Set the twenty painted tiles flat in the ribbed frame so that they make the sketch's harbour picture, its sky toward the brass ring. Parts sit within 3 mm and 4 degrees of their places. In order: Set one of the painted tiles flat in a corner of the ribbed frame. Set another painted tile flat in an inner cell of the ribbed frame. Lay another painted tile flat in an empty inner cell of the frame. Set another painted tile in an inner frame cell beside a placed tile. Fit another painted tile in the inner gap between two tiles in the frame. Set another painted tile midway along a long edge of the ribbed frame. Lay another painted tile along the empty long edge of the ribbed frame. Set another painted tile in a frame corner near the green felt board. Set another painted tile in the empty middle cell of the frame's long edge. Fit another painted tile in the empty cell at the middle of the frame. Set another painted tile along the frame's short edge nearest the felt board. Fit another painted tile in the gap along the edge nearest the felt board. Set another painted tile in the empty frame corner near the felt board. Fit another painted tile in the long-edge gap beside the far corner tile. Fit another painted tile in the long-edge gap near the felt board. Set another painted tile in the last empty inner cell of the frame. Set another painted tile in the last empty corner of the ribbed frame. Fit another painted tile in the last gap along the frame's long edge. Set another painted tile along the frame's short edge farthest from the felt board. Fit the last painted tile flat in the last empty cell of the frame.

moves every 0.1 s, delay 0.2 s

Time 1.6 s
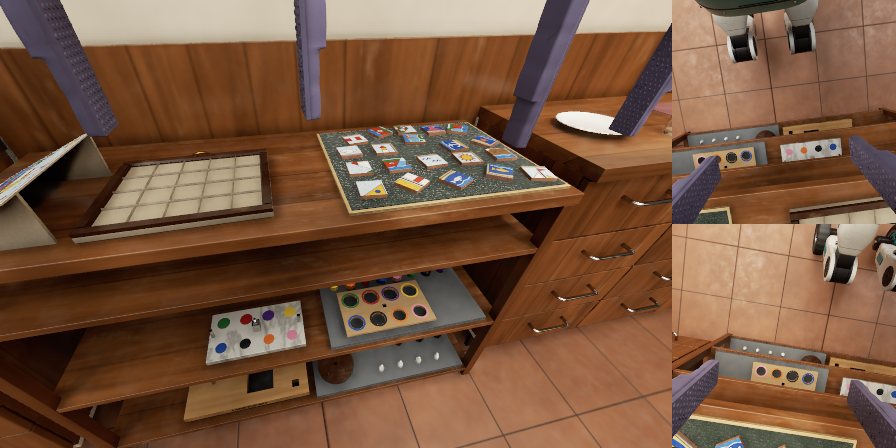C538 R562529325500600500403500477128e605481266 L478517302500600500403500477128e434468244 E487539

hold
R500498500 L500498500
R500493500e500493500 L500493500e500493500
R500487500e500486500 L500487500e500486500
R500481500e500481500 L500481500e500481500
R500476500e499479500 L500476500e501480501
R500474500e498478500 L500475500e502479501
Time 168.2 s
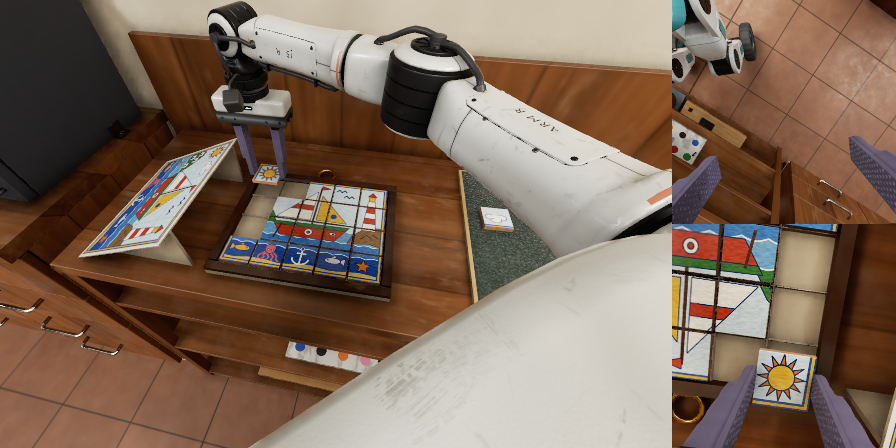C550 R463601373500600500402500518055e525535329 L396547232500600500414500450128e382514167 E470550

L500500501
hold
hold
hold
hold
R499503500
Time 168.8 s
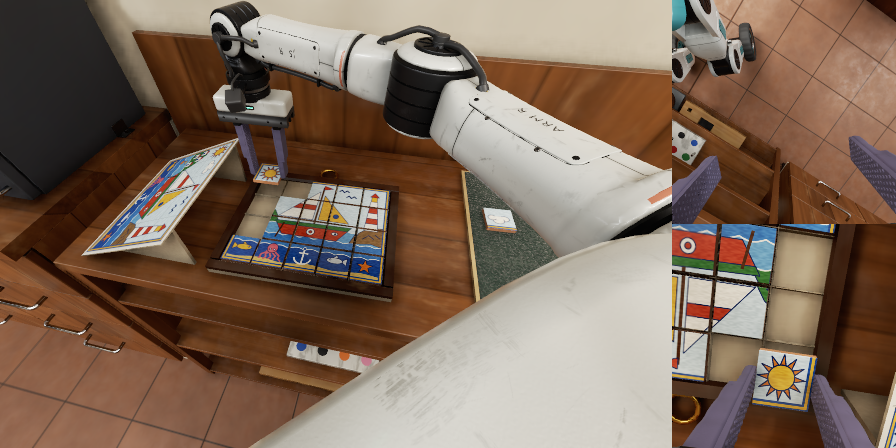C550 R463601373499600500402499518055e525535329 L396547232500600500414500450128e382514166 E470550

R498507500
R498511500
R499513500
R500514500
R500513500
R500508500
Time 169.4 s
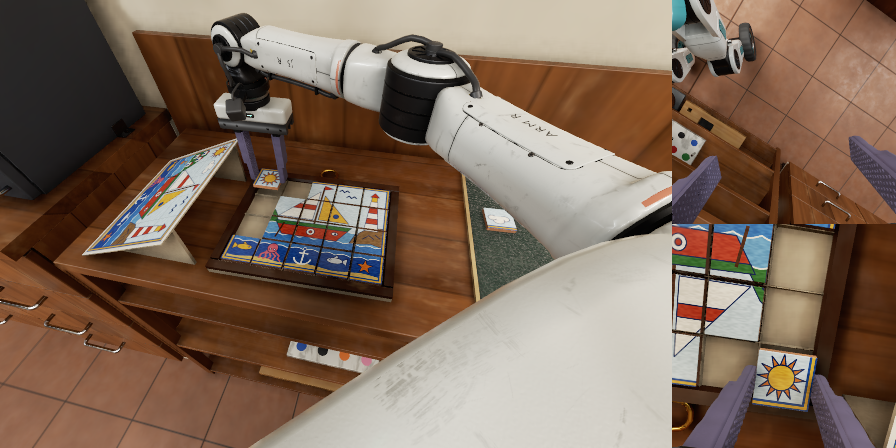C550 R463605373500600500402499518055e523537328 L396547232500600500414500450128e382514166 E470550

R500504500500499500510
R500501500500499500508
R500500500500500500500
hold
R500499500
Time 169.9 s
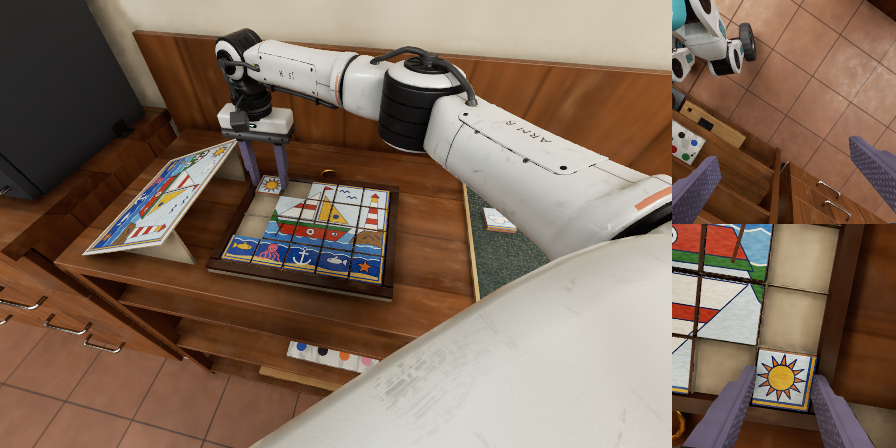C550 R463610373500600500401499517056e523539328 L396547232500600500414500450128e382514166 E470550

R501497500
R503493500
R510489499
R520486496
R535486493
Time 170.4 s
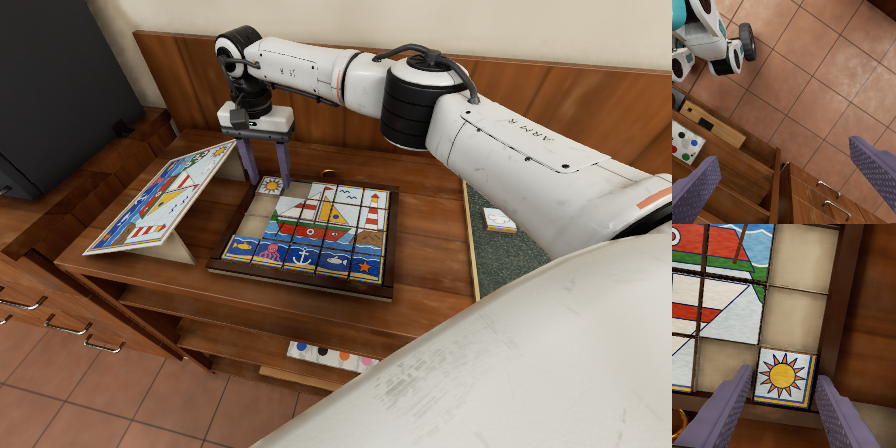C550 R463608373500600500401499517063e524538329 L396547232500600500414500450128e382514166 E470550

R549489490
R558494488
R561498487
R562500487
R563500487
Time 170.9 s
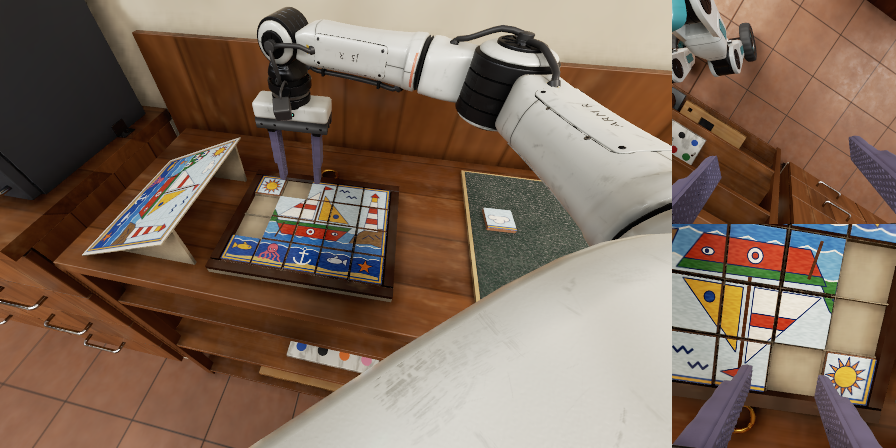C550 R481602370499600501401499517063e552536335 L396547232500600500414500450128e382514166 E470550

R563500487499499499500
R563501487
R563501488
R563501488
R562500487
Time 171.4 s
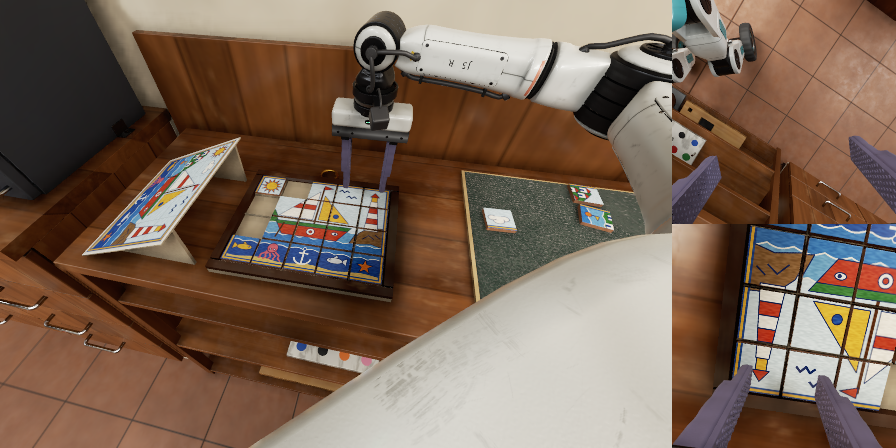C550 R514602363499600501401499516063e586537328 L396547232500600500414500450128e382514166 E470550

R562500487
R562501488
R562502488
R561505488499499499500
R559508488
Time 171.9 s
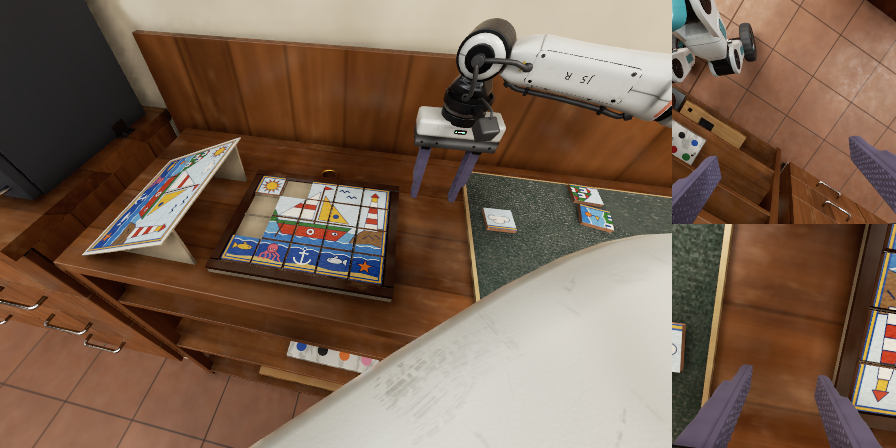C550 R552602356499600501401499516063e612535309 L396547232500600500414500450128e382514166 E470550

R552510489
R542509491
R526506495e509500483
R513503498
hold
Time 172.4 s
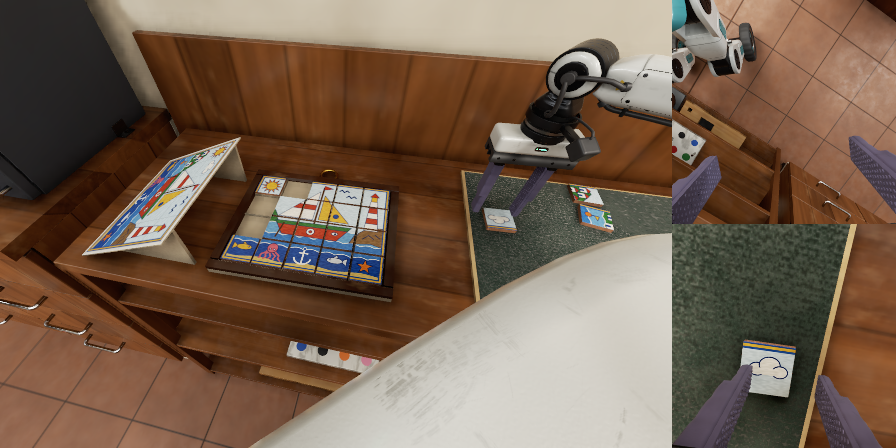C550 R581606350500600500401500515063e626532289 L396547232500600500414500450128e382514166 E470550

R501501500
hold
R500500500
R500500500
R499504499
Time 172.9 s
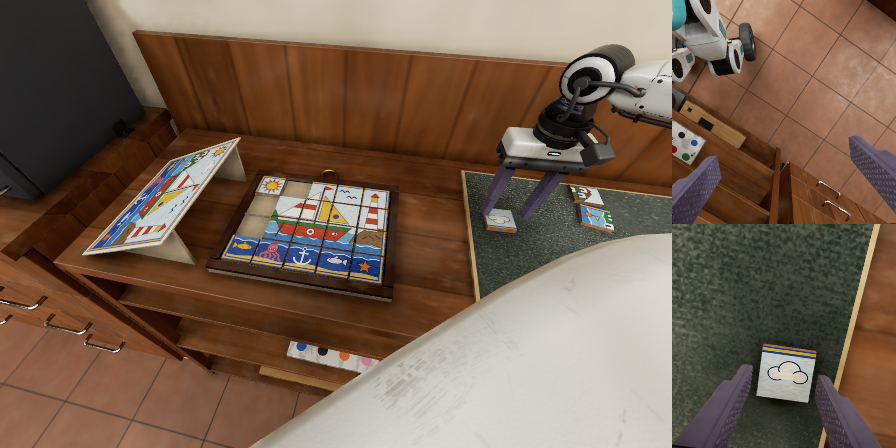C550 R585607349500600500401500515063e627532287 L396547232500600500414500450128e382514166 E470550

R498508499
R499509499
R500508500
R500506500
R500503500500500500460
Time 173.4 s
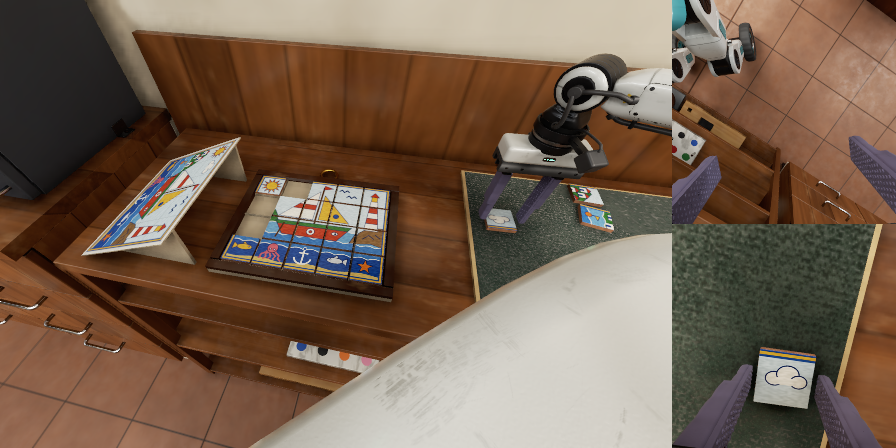C550 R584610349500600500401500515063e626532287 L396547232500600500414500450128e382514166 E470550

R500501500500500500460
R500500500500500500460
hold
R500500500500500500490
R500500500500500500490
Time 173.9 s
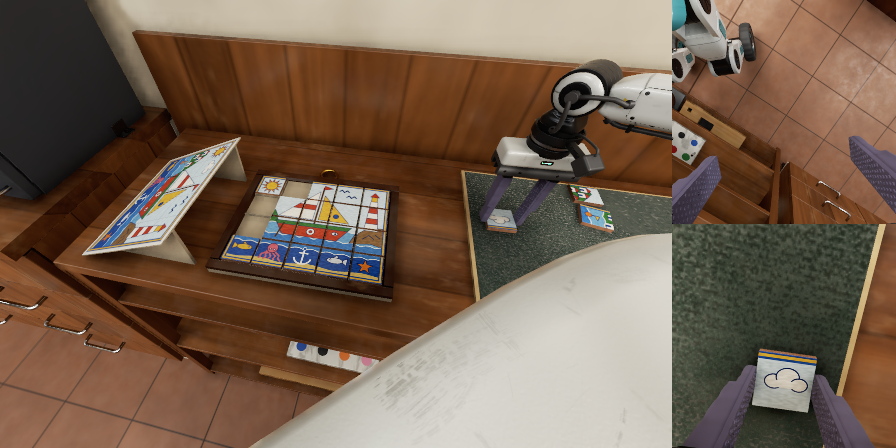C550 R585611349500600500401500515055e626532287 L396547232500600500414500450128e382514166 E470550

R500499500500500500490
R500496500
R499493500
R497488501500502500500
R494484501500505500500
R484485503500513500500
R473488505500522500500
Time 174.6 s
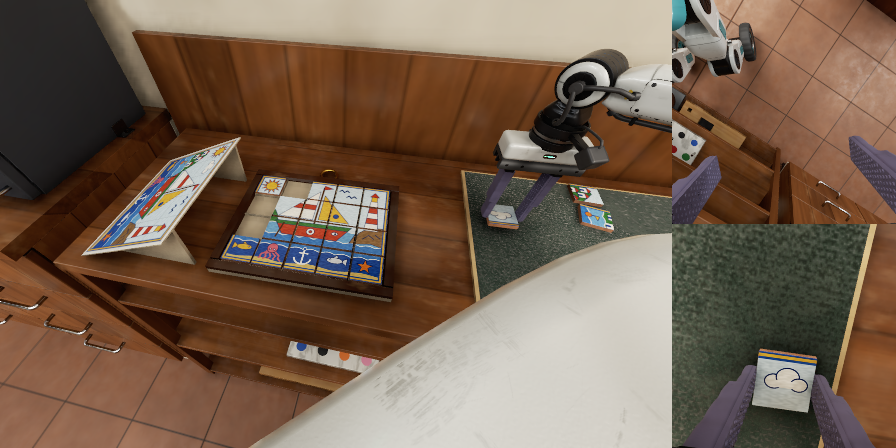C550 R584608349500600500401500517055e626532287 L396547232500600500414500450128e382514166 E470550

R463493508500531500500
R457497509500536501500
R454500510500539501500
R454500510500540500500
R454500510500540500500
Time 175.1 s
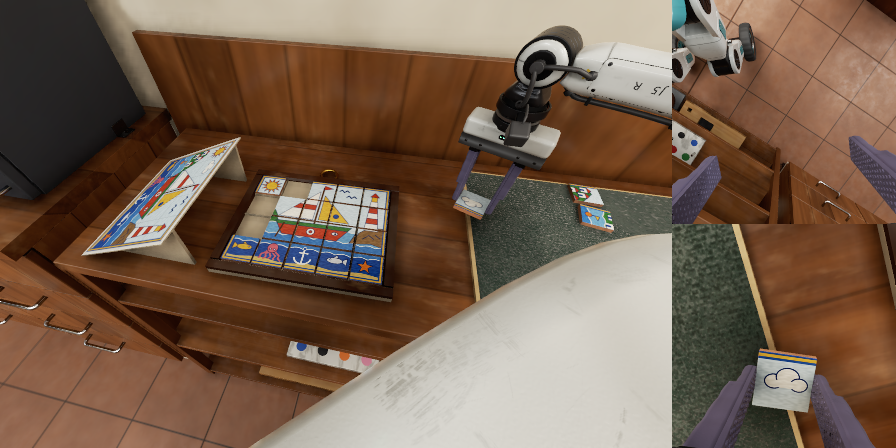C550 R568603352500600500419500558055e621534298 L396547232500600500414500450128e382514166 E470550

R454500509501540500500e473502531
R454500509501540501500e470500529
R453499510501540501500e467502528
R454500510500540501500e464503527
R454500510500540500500e464501524
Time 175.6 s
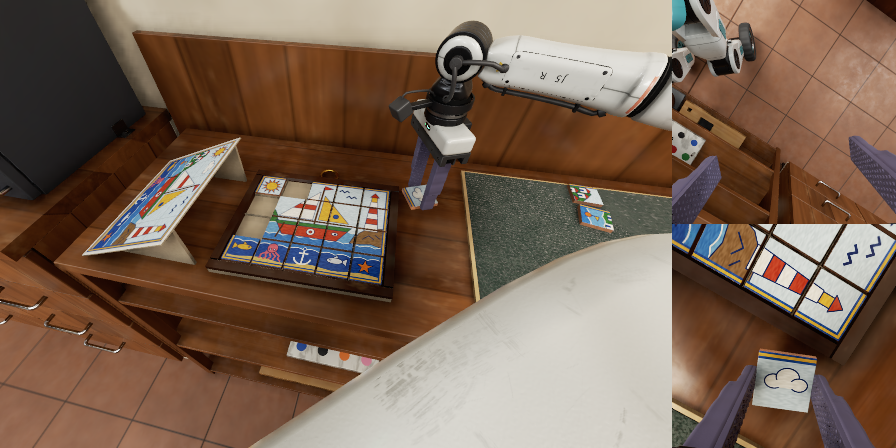C550 R543603357500600500480500598055e606536316 L396547232500600500414500450128e382514166 E470550

R454500509501540500500
R454500509501540500500
R454500510501540501500
R454500510501540501500
R454500510501540501500
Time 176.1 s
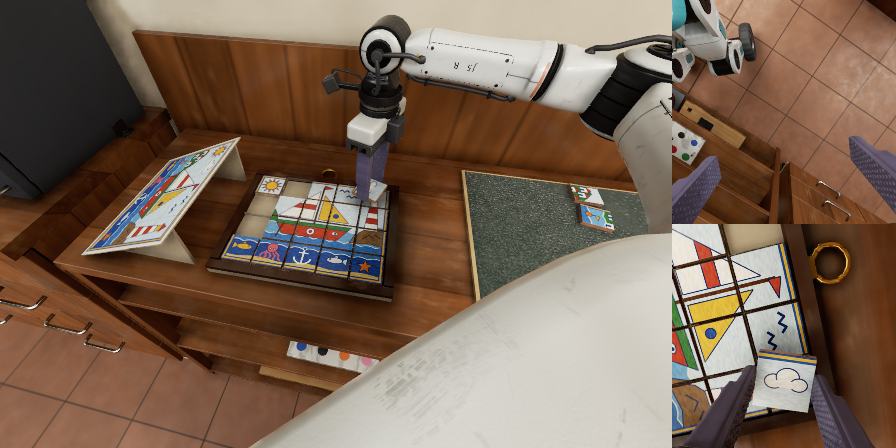C550 R515603363501600500559500581055e584537329 L396547232500600500414500450128e382514166 E470550

R454501510500540500500
R454503510500539500500
R455504509501538500500
R461505508501534500500
R469505507501527501500
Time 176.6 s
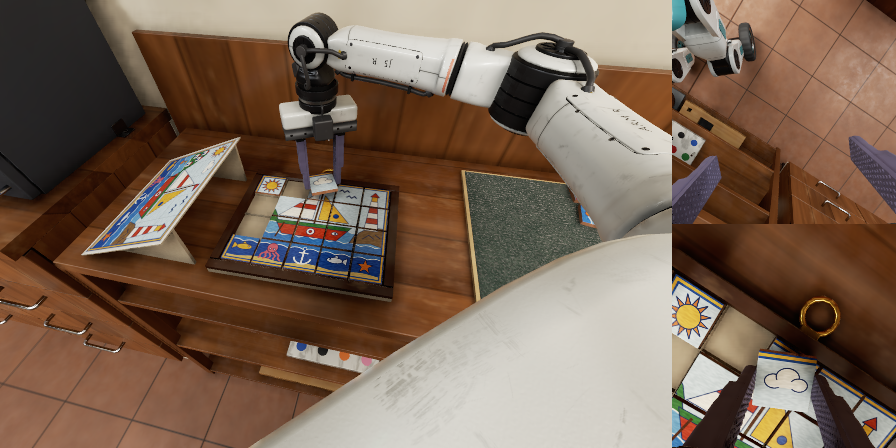C550 R490604368501600499598500519055e559538335 L396547232500600500414500450128e382513166 E470550

R481504504501517501500
R491502502501508500500
R497500501501503500500
hold
hold
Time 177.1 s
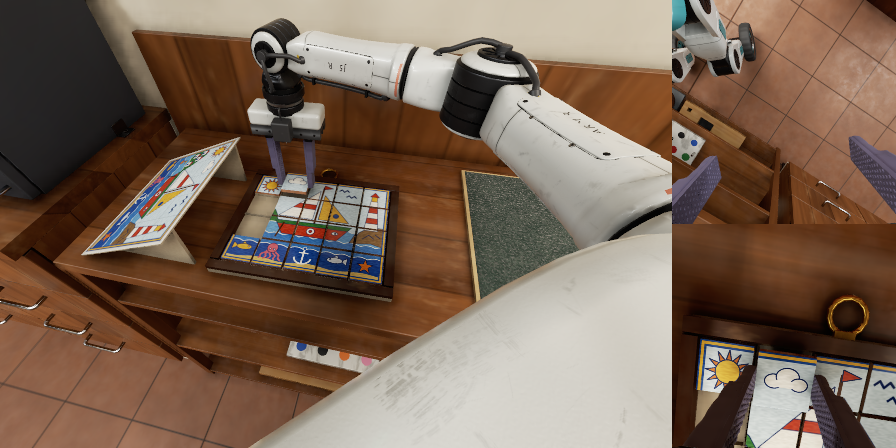C550 R478606370500600500599500483055e543539334 L396547232500600500414500450128e382514166 E470550

R500500500
hold
R499503500
R499506500
R499507499
R500507499500501500500
hold
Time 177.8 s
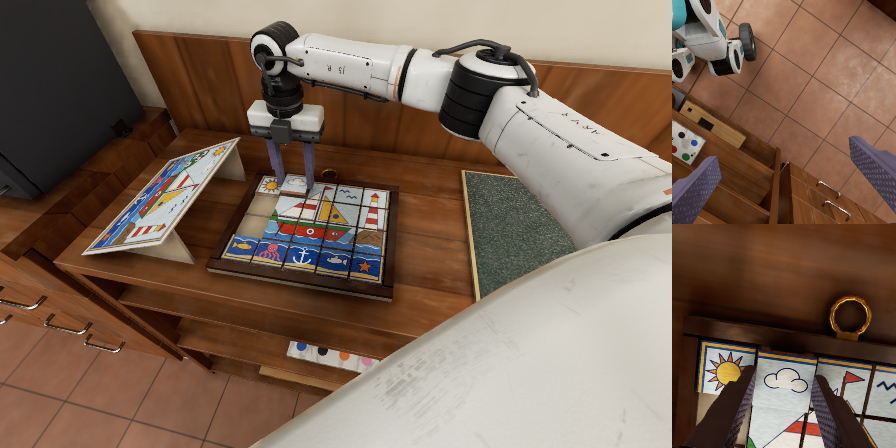C550 R477607370500600500598500483055e543540334 L396547232500600500414500450128e382514166 E470550

R500502500500500500510
R500501500500500500508
R500500500
hold
hold
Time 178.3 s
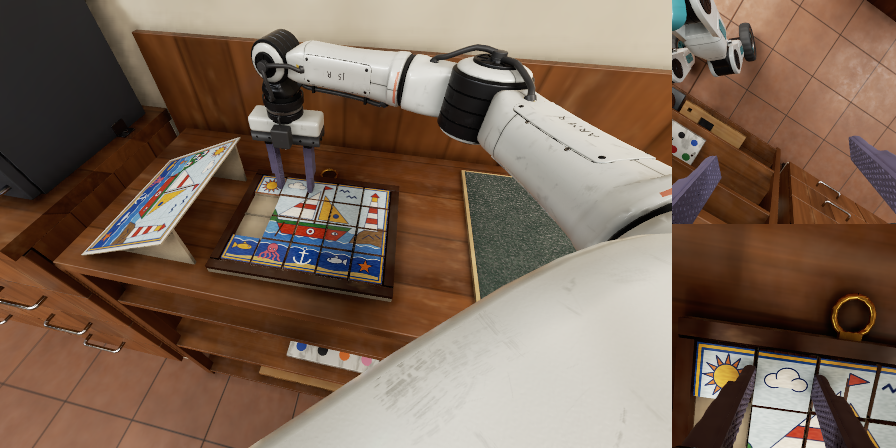C550 R477609370500600500598500482056e543541334 L396547232500600500414500450128e382514166 E470550

R500497500
R503493500500500499500
R511489499
R522486497500501498500
R539485495500501497500
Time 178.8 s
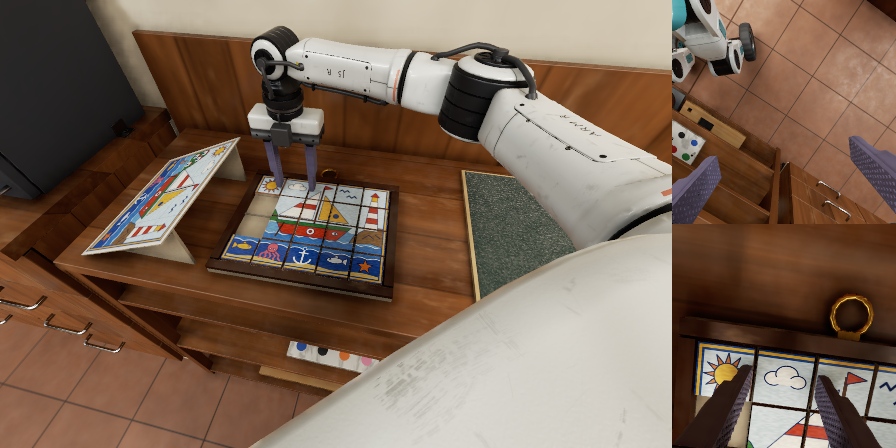C550 R478608370501600500598499482063e543540334 L396547232500600500414500450128e382514166 E470550

R553488494501502497500
R562493492501503497500
R565496491500503497500
R567498491499503496500
R567500491500503496500e554494483
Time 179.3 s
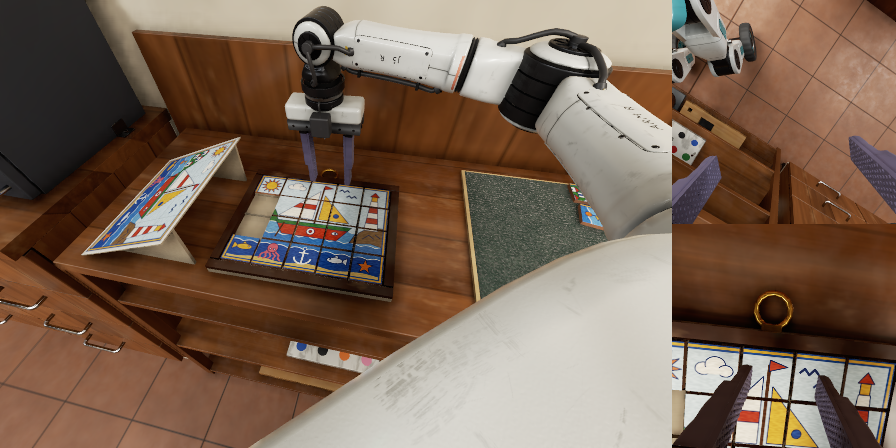C550 R500601368505600502598496479063e565537334 L396547232500600500414500450128e382514166 E470550

R567500491500503497500
R567499492500503498500
R567499492500503498500
R566500491
R565500491499502499500
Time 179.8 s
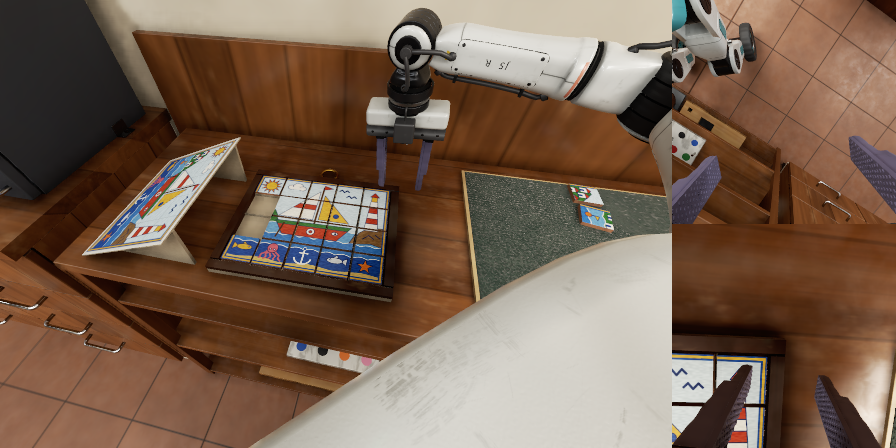C550 R533601363510599503596491474063e595535324 L396547232500600500414500450128e382514166 E470550

R565500491499503500500
R565501491500503501500
R565501491500503501500
R565501492499503502500
R564501492499503503500
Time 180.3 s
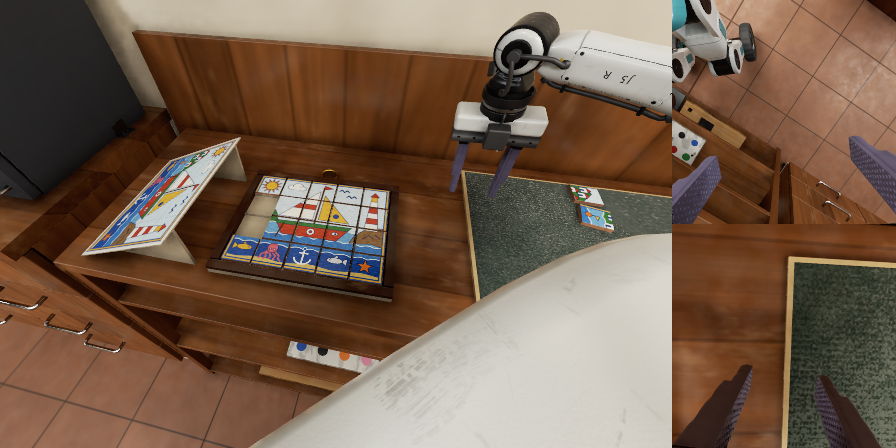C550 R569600359510599502595491469063e618534302 L396547232500600500414500450128e382514166 E470550

R564502491499503503500e517499464
R564504491500503502500e512501469
R564507492500503502500
R562509492499503502500
R554510492499502502500
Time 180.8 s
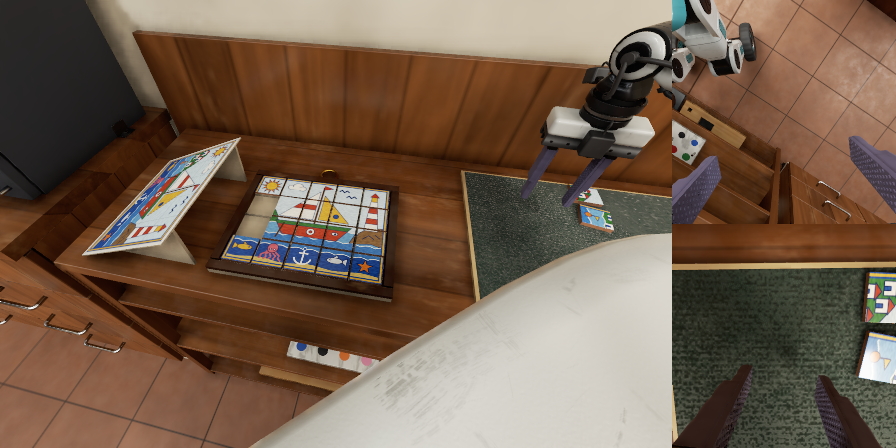C550 R608602354504600501593496463063e628533282 L396547232500600500414500450128e382514166 E470550

R544510494500502502500
R528507496
R513504498500500500500
R504501500
hold
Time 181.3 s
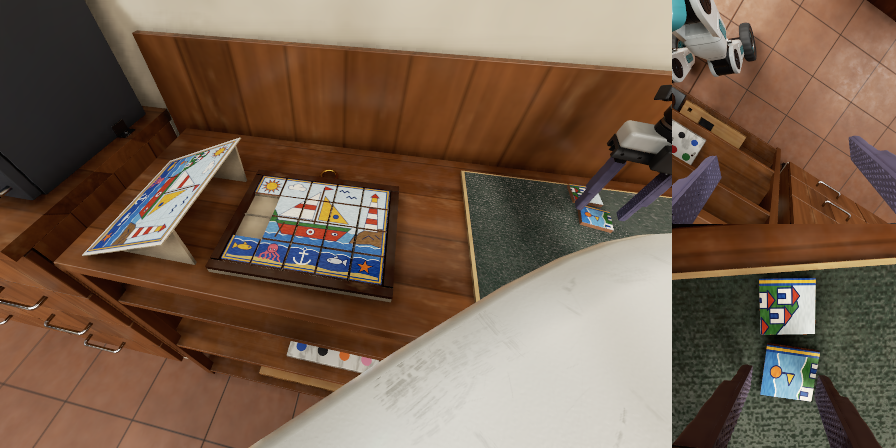C550 R634607350500600500591500459063e630532275 L396547232500600500414500450128e382514166 E470550

R500500500
hold
hold
R500504500
R499508500500501500500
R499509501e500504500
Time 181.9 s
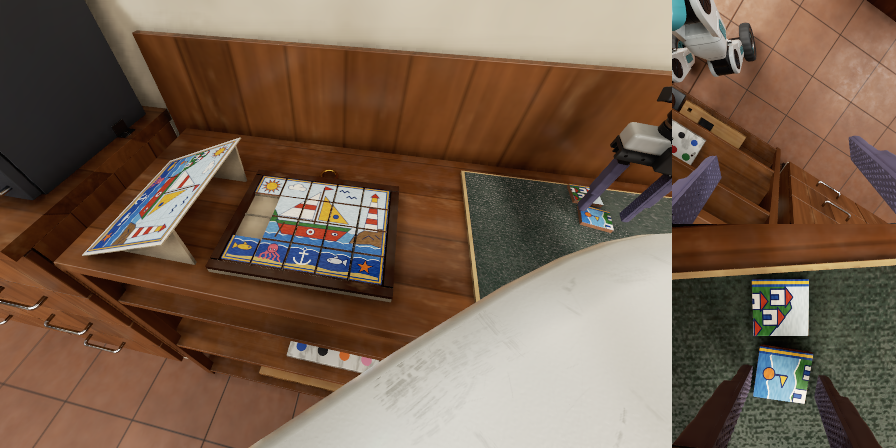C550 R635607350500600500592500460063e630532275 L396547232500600500414500450128e382514166 E470550

R499509501
R500506500
R500502500500500500460
R500500500500500500460
R500500500500500500460
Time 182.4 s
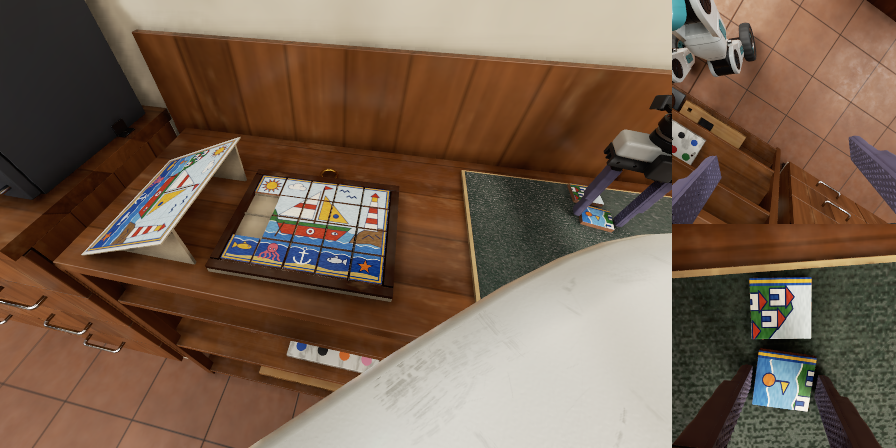C550 R635611350500600500591500459063e630533276 L396547232500600500414500450128e382514166 E470550

hold
hold
R500500500501500500490
R500499500501500500490
R500497500500500500490
